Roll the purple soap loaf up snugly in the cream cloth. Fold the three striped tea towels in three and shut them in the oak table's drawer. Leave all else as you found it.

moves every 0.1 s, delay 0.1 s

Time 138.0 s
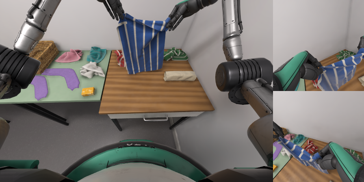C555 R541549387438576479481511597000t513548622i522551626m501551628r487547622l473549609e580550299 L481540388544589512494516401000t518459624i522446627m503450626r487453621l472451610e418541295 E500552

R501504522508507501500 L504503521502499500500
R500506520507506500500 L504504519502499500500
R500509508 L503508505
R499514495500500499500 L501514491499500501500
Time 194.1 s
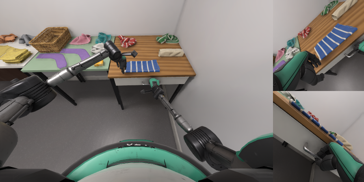C555 R532660375498591542496458591000t516545622i521554625m504550624r488554621l472563609e564598259 L477612370500600491494491401028t515475624i521431625m504432625r487431621l472429609e417562288 E500552

R500497494i497478489
R500497490
R500497486m500492495r501494498
R500497483t505531481i498477488l501497499
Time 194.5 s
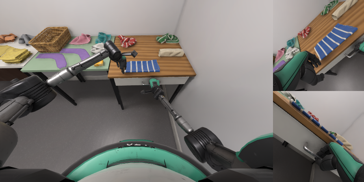C555 R532660374498591542495458591000t516547622i521554625m505549624r488554621l472563609e565599257 L477612370500600491494491401028t515475624i521431625m504432625r487431621l472429609e417562287 E500552

R500497483
R500497483
R500497484
R500497484t505530482r500494497l501498500e508503487
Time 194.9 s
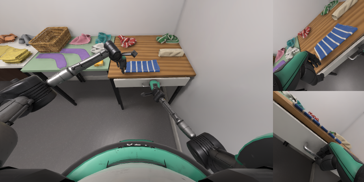C555 R532660369498591542495458591000t516547622i522554625m505549624r488554622l472563609e567600252 L477612370500600491494491401028t515475624i521431625m504432625r487431621l472429609e417562287 E500552

R500497484e510502488
R500497486e510501491
R500497488l501497499e508500493
Re505500495
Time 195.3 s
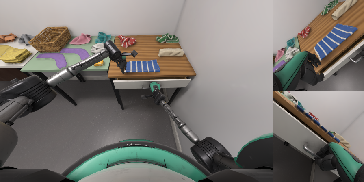C555 R533660364498591542495458591000t516547622i522554625m505548624r487553621l473563609e570601249 L477612370500600491494491401028t515475624i521431625m504432625r487431621l472429609e417562287 E500552

hold
hold
Rl501498500
R500497495
R500497491
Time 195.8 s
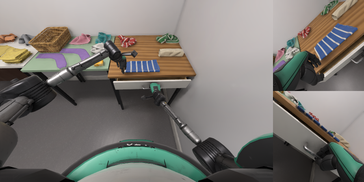C555 R533660363498591542495458591000t516547622i522554625m505548624r487553621l473563609e571601248 L477612370500600491494491401028t515475624i521431625m504432625r487431621l472429609e417562287 E500552

R500497486r501494497l501497499
R500497480t505529483
R500497475
R500497472
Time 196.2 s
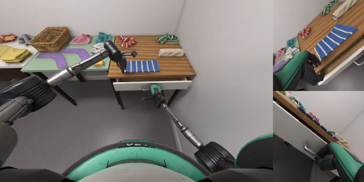C555 R533660359498591542495458591000t516547622i522554625m505548624r487553621l473563609e572601245 L477612370500600491494491401028t515475624i521431625m504432625r487431621l472429609e417562287 E500552

R500497471l501498500
R500497471
R500497471
R500497472l501497499e506499476
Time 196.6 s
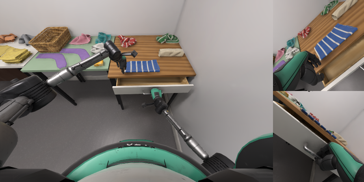C555 R533660349498591542495458591000t516547622i522554625m505548624r487553621l473563609e575602236 L477612370500600491494491401028t515475624i521431625m504432625r487431621l472429609e417562287 E500552

R500497472e506498477
R500497472e505498476
R500497471e503497475
R500497471e503497475
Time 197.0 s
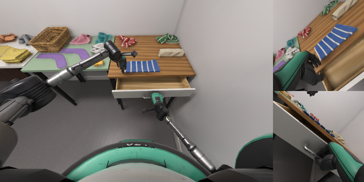C555 R534660339498591542495458591000t516547622i522554625m505548623r487553621l473563609e577601227 L477612370500600491494491401028t515475624i521431625m504432625r487431621l472429609e417562287 E500552

R500497471
R500497472
R500497472
R500497472i497477488
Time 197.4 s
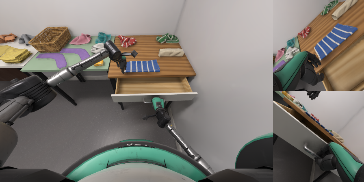C555 R534660330498591542495458591000t516547622i522554625m505548623r487553621l473563609e578600219 L477612370500600491494491401028t515475624i521431625m504432625r487431621l472429609e417562287 E500552

R500498471t505528484
R500498471
R500497472e501492477
R500497476e501493481
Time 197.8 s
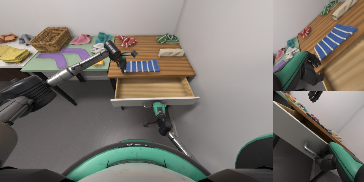C555 R535660320498591542495458591000t516547622i522554625m505548623r487553621l473563609e579598210 L477612370500600491494491401028t515475624i521431625m504432625r487431621l472429609e417562287 E500552

R500498481e500494485
R499498488r501493497
hold
hold
